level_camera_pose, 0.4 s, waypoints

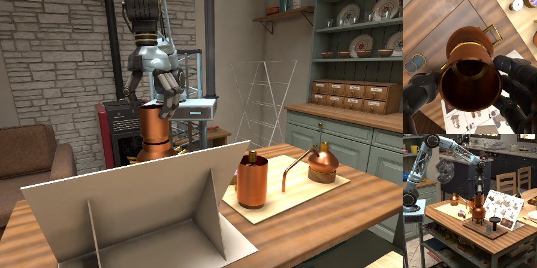R -145 132 714, 1 100 0, 97 -1 -24, 78, tips 0 -51 176, 30 41 178, 0 50 178, -30 40 178. Camera 436, -1 28 96, 100 3 0
R464533428501600500597499476078t500500500i500500500m500500500r500500500

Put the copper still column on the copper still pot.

R464537428501600500597499476063t500516498i500493499m500488499r500494499
